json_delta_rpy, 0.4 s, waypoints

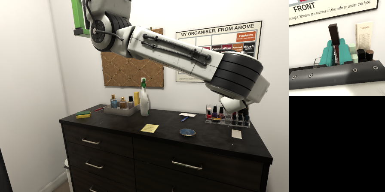R 833 -381 179, 100 0 -1, 0 -100 0, 16. Base. Camera -86 -313 361, 88 43 -22, 43 -90 -5

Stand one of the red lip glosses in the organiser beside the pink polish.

{"arm": {"position": {"x": 0.9, "y": -8.5, "z": -20.5}, "rotation": {"roll": 0.4, "pitch": 1.1, "yaw": -0.2}, "grip": 0.10}, "base": {"forward": 0.0, "left": -0.2, "turn_left": 0.0}}
